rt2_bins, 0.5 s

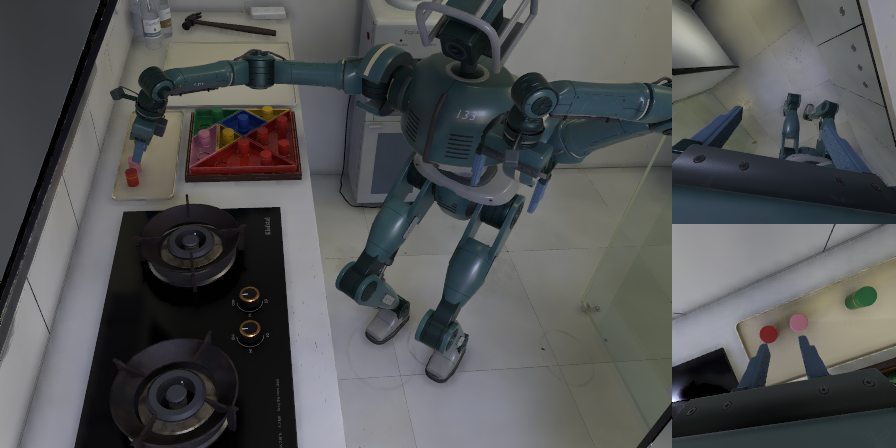R 547 -587 87, 19 -26 -95, -81 -59 0, 41. L 329 256 294, 0 0 -100, 0 -100 0, 110. Base. Camera 1269 536 1021, -61 -43 -67, -62 78 6

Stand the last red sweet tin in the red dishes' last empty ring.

0 148 127 118 124 124 138 160 128 128 128 128 128 128 0 128 128 128
